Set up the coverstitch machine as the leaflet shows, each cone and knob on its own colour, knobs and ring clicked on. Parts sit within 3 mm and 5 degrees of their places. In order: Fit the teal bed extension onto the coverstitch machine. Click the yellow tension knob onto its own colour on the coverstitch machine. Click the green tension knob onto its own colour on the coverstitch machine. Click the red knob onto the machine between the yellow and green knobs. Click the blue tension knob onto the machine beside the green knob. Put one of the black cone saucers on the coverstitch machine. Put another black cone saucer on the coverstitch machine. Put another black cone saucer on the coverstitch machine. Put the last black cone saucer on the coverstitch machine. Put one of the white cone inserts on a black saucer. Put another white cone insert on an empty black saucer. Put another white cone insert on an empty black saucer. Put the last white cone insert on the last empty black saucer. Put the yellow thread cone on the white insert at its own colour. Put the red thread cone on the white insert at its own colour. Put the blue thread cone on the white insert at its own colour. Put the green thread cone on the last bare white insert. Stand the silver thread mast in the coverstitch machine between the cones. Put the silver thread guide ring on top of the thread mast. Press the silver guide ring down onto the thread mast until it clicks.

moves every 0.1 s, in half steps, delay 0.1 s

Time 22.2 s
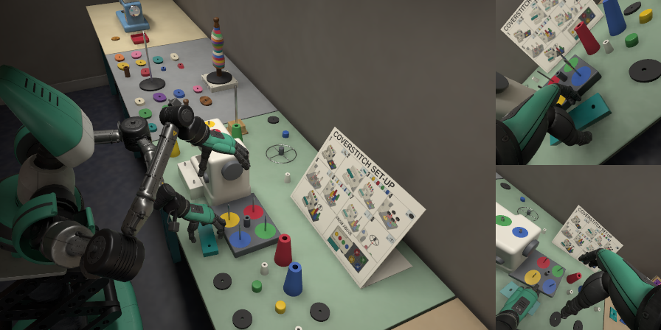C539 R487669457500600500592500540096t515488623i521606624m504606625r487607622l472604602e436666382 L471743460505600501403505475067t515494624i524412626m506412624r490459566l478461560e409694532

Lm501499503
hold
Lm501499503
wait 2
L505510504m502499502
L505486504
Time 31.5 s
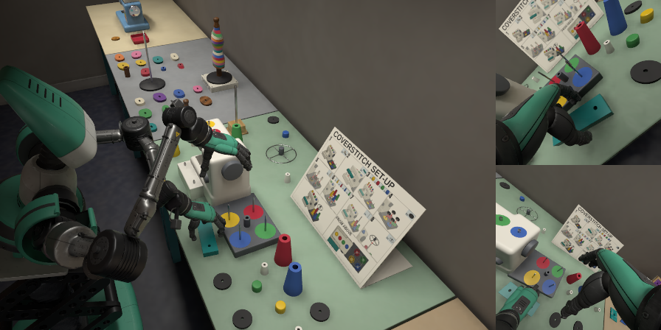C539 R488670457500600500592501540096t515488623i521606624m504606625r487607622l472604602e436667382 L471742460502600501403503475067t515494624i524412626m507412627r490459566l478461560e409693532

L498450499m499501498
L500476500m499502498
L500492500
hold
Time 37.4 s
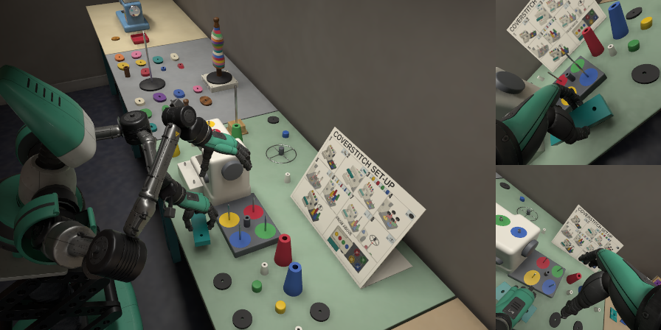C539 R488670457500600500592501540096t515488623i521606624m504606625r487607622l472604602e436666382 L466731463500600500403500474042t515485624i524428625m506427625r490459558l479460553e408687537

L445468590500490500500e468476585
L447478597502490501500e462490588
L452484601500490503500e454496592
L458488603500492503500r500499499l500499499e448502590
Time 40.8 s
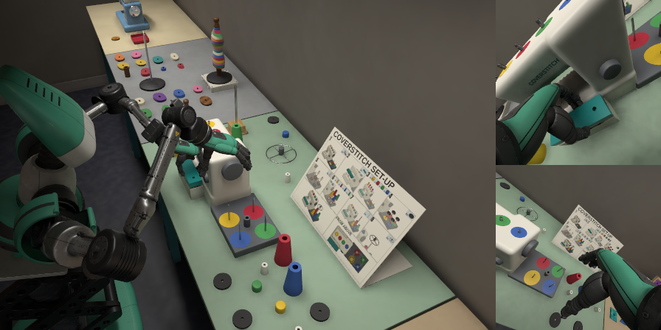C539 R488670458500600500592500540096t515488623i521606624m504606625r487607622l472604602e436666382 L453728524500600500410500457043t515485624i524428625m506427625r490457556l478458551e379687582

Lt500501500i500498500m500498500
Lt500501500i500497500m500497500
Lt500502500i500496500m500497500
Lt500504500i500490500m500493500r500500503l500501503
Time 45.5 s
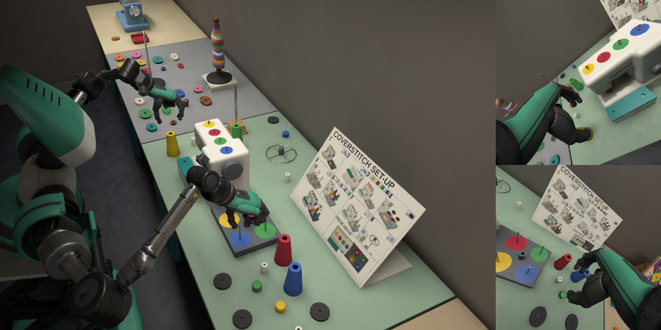C539 R504698430499600500596501529045t515517625i524576626m506577625r490540567l479539560e429683366 L435687552500600500409500459056t515489625i524418626m507417626r490460566l478461560e354678591

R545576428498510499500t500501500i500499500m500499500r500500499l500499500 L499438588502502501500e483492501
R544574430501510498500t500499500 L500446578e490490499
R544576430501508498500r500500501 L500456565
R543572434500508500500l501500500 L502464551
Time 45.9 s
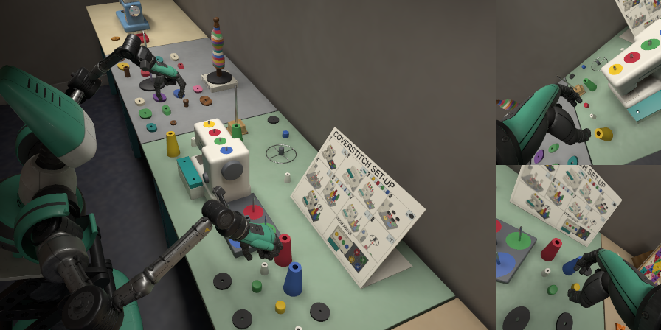C539 R513714416500600500597500522040t515519624i524574626m506575625r490540566l478539560e424689362 L435676570500600500409500460056t515489625i524418626m507417626r490460566l478461560e350676592

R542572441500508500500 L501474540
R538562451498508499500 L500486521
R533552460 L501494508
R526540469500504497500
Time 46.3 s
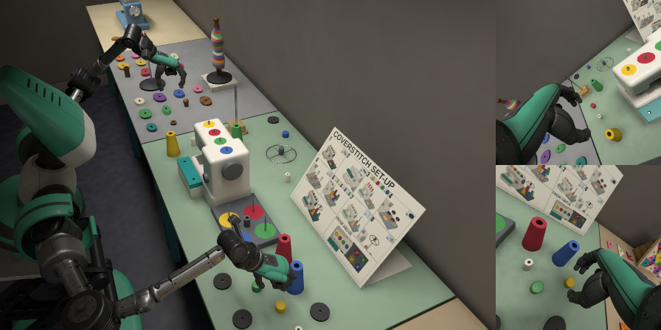C539 R520726406499600500598501518042t515518624i524575626m506575625r490540566l479539560e423692361 L435671576500600500409500460056t515489625i524418626m507417626r490460566l478461560e350675592

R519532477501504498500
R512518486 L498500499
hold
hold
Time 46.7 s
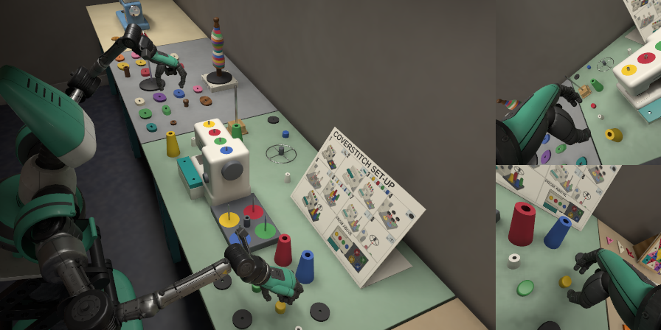C539 R525733401500600500599500515042t515518624i524575626m506575625r490540566l479539560e424692361 L435671576500600500409500460056t515489625i524418626m507417626r490460566l478461560e350675591

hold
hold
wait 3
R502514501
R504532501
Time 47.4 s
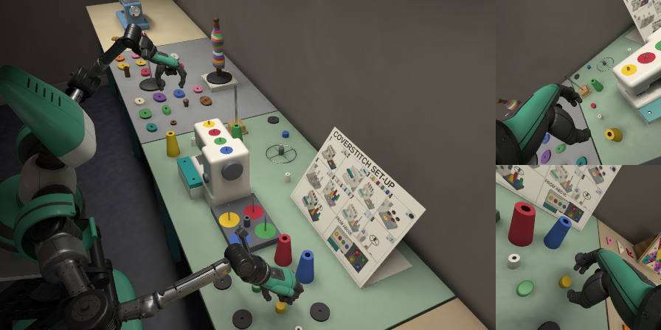C539 R525733401500600500599500515042t515518624i524575626m506575625r490540566l479539560e424692361 L435671576500600500409500459056t515489625i524418626m507417626r490460566l478461560e350675592

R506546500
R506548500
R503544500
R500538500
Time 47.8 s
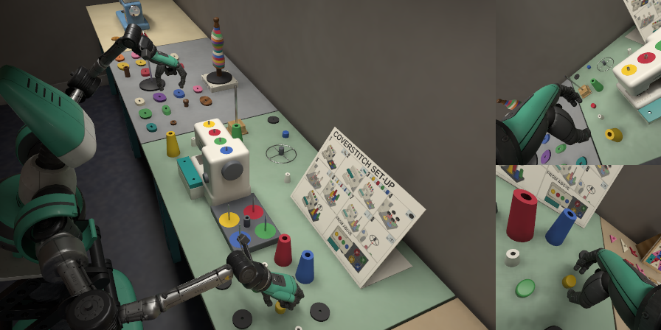C539 R526741401500600500599500516042t515518624i524575626m506575625r490540566l479539560e424693362 L435671576500600500409500459056t515489625i524418626m507417626r490460566l478461560e350675592

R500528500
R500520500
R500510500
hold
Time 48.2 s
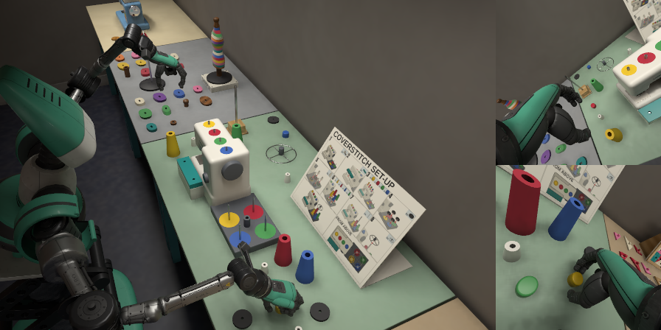C539 R526747401500600500599500515042t515518624i524575626m506575625r490540566l479539560e424694362 L435671576500600500409500459056t515489625i524418626m507417626r490460566l478461560e350675592

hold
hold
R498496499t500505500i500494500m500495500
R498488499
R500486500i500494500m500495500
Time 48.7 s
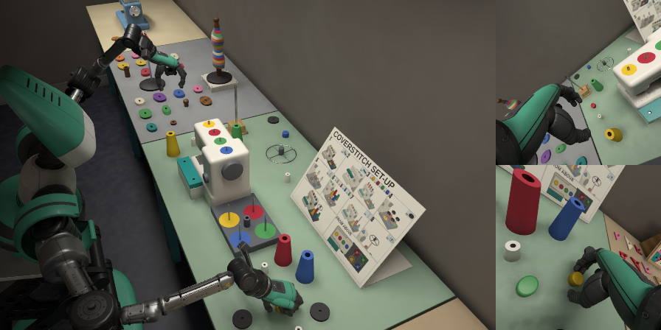C539 R526747401500600500599500515040t515519624i524574626m506574625r490540566l479539560e425694362 L435671576500600500409500459056t515489625i524418626m507417626r490460566l478461560e350675592

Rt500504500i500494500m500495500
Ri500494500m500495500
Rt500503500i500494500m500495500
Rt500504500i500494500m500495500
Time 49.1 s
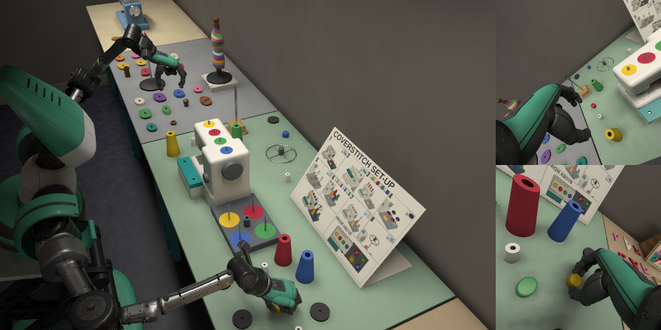C539 R526745401500600500599500515026t515524624i524565626m506566625r490540566l479539560e424694362 L435671576500600500409500459056t515489625i524418626m507417626r490460566l478461560e350675592

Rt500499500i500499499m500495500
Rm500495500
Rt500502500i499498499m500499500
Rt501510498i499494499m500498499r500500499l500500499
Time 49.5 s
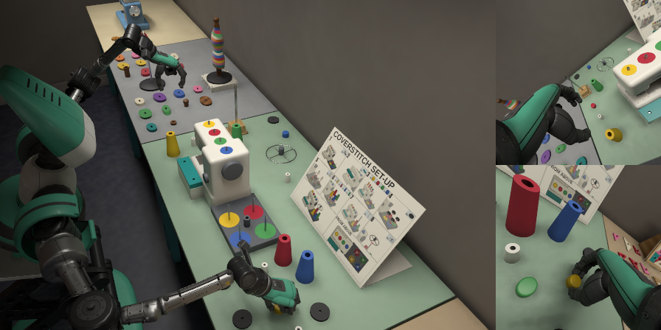C539 R526745401500600500599500515025t515523624i524563625m506562626r490540566l479539560e424694362 L435671576500600500409500459056t515489625i524418626m507417626r490460566l478461560e350675592

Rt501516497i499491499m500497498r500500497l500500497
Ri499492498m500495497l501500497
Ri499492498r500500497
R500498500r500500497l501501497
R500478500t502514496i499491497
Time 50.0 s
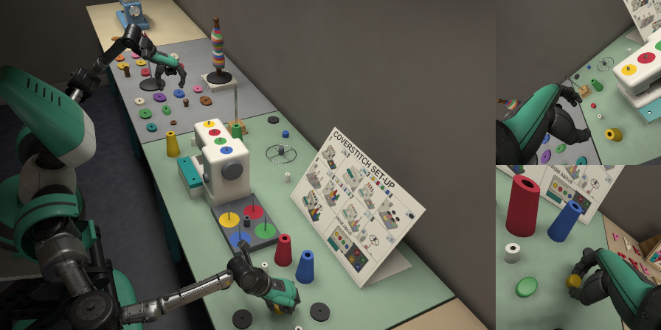C539 R526745401500600500599500515021t514525624i524562626m506562625r490540563l479539557e424694362 L435671576500600500409500459056t515489625i524418626m507417626r490460566l478461560e350675592

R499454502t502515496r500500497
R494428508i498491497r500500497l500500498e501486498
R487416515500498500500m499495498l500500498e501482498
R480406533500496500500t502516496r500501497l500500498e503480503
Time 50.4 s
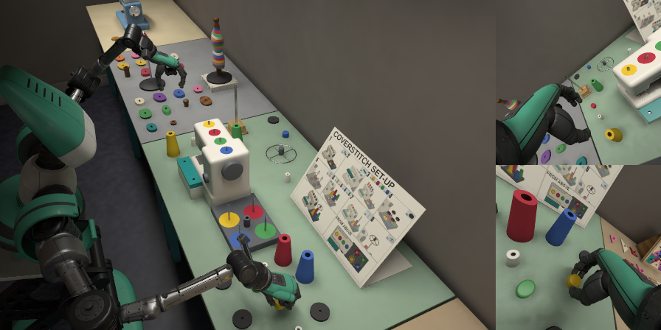C539 R526738401500600500599500515021t515526624i525562626m506562625r490540560l479540554e424693362 L435671576500600500409500459056t515489625i524418626m507417626r490460566l478461560e350675592

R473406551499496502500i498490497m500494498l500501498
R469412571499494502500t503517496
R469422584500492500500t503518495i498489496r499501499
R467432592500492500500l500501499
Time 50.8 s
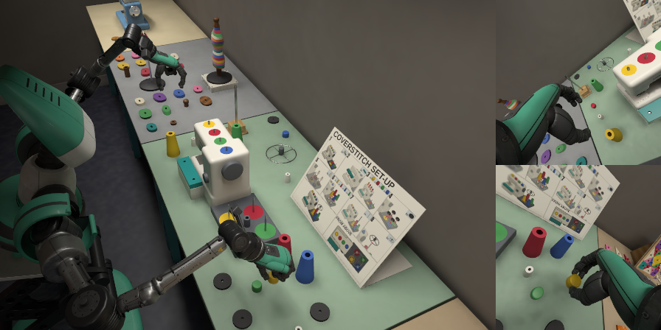C539 R521721409500600500598500518021t515526624i524562626m506562625r491541557l479540552e426689363 L435671576500600500409500459056t515489625i524418626m507417626r490460566l478461560e350675592

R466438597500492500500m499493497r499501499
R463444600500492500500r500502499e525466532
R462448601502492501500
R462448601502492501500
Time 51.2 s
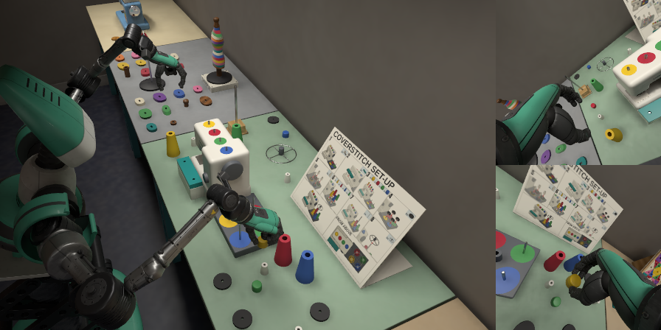C539 R514707430500600500597500524021t515526624i524562626m506561625r490542556l478541551e431684368 L435671576500600501409500459056t515489625i524418626m507417626r490460566l478461560e350675592

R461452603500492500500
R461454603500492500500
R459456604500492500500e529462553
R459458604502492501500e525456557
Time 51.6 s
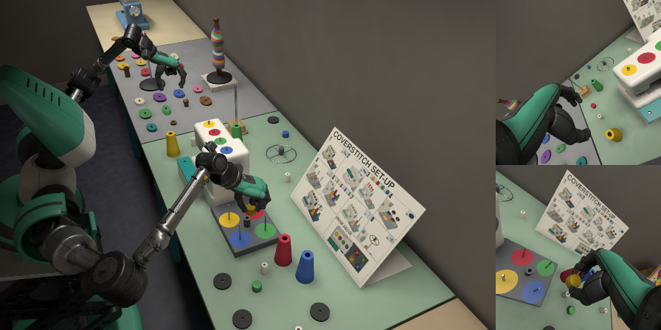C539 R507698448500600500596500529021t515526624i524562626m506561625r490543556l478541551e437677377 L435671576500600501409500459056t515489625i524418626m507417626r490460566l478461560e350675592

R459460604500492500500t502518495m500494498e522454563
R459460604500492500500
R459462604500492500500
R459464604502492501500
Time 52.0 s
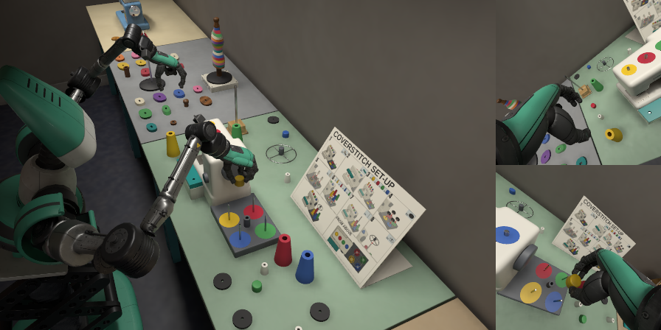C539 R499690469500600500594500534021t515526624i524562626m506561625r490543556l478541551e442668390 L435671576500600500409500459056t515489625i524418626m507417626r490460566l478461560e350675592

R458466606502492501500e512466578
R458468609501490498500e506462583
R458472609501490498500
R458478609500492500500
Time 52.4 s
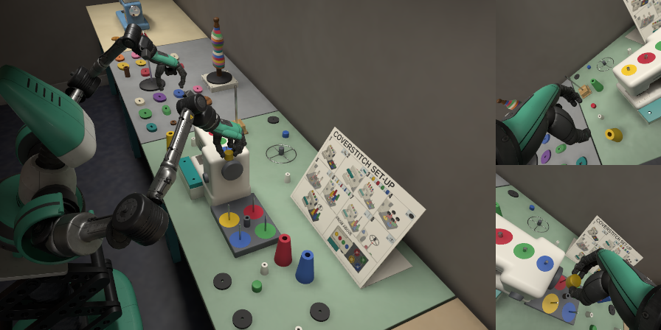C539 R489681494500600500592500540021t515526624i524562626m506561625r490543556l478541551e444661406 L435671576500600501409500459056t515489625i524418626m507417626r490460566l478461560e350675592

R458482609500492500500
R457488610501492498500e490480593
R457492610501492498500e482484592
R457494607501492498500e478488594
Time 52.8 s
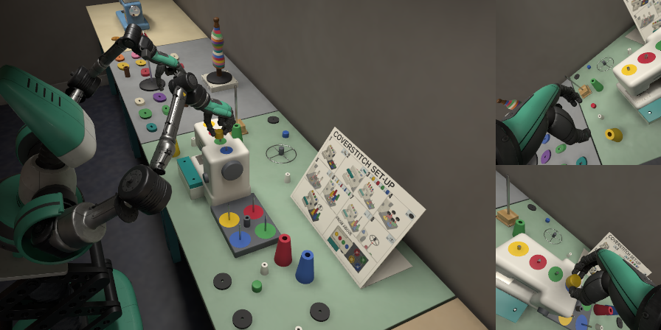C539 R481678516500600500589500545021t515526624i524562626m506561625r490543556l478541551e444657425 L435671577500600501409500459056t515489625i524418626m507417626r490460566l478461560e350675592

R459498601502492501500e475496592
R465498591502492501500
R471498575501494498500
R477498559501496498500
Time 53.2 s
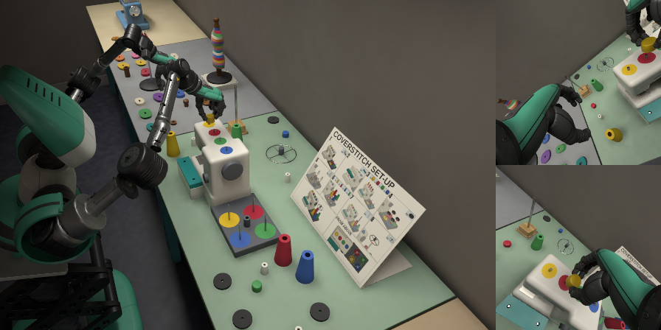C539 R473677537499600500586501550021t515526624i524562626m506561625r490543556l478541551e438655444 L435671577500600500409500459056t515489625i524418626m507417626r490460566l478461560e350675592

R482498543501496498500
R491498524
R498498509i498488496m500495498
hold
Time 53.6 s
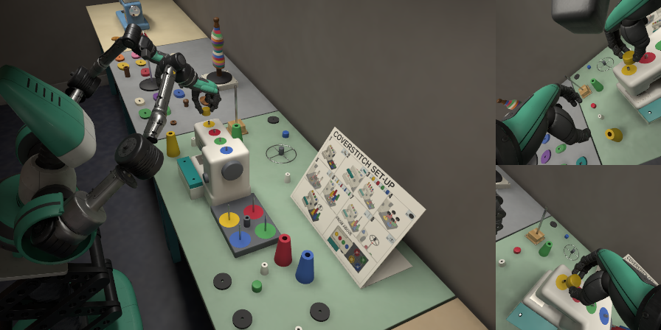C539 R469677546500600500585500553021t515526624i524562626m506561625r490543556l478541551e434656453 L435671577500600500409500459056t515489625i524418626m507417626r490460566l478461560e350675592

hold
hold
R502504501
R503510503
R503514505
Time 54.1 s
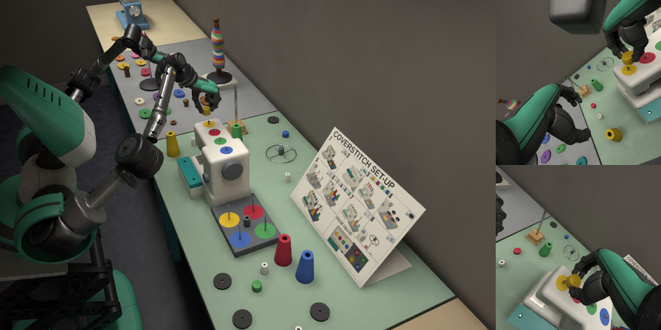C539 R469677546500600500585500553021t515526624i524562626m506561625r490543556l478541551e435656453 L435671576500600500409500459056t515489625i524418626m507417626r490460566l478461560e350675592

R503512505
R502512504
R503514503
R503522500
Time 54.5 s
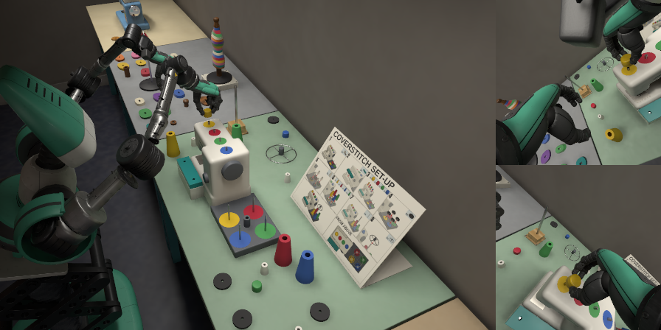C539 R470680548500600500585500553021t515526624i524562626m506561625r490543556l478541551e435658454 L435671577500600500409500459056t515489625i524418626m507417626r490460566l478461560e350675592

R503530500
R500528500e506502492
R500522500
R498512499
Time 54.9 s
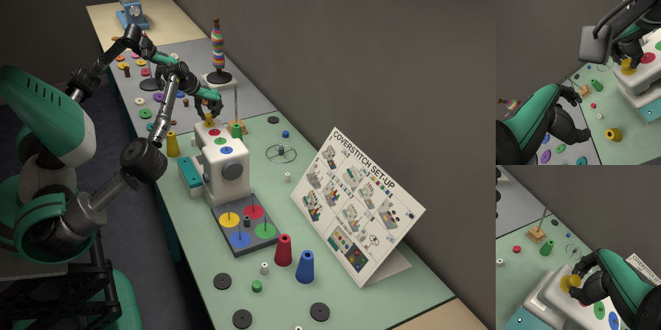C539 R471686548500600500585500552021t515526624i524562626m506561625r490543556l478541551e437659453 L435671576500600500409500459056t515489625i524418626m507417626r490460566l478461560e350675592

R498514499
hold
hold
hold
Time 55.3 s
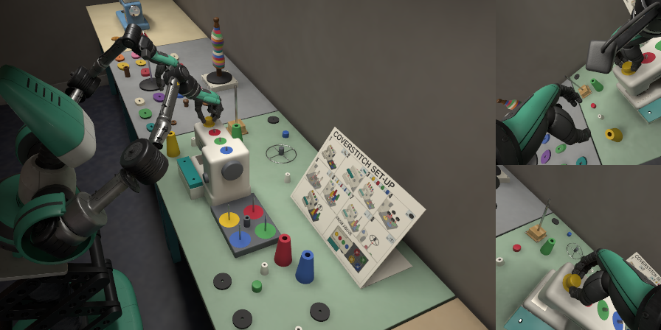C539 R470688548500600500585500552021t515526624i524562626m506561625r490543556l478541551e438660452 L435671576500600500409500459056t515489625i524418626m507417626r490460566l478461560e350675592

R498500499t502513497i498490497m500496499
Rt501505499i499497499m500499500
R500500500t500499500i500501500m500501500
R500492500t500499500i500501500
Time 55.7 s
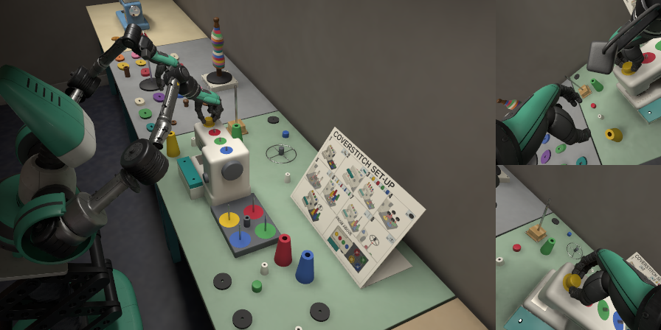C539 R470688548500600500585500552022t515525624i524563626m506562626r490543556l478541551e438660452 L435671576500600500409500459056t515489625i524418626m507417626r490460566l478461560e350675592

R497482497t500498500i500502500m500502500
R492472494t500498500i500502500m500503500
R476476482t500495500i500507500m500508500r500499501l500499501
R462488476t500497500i500507500r500499502l501497503
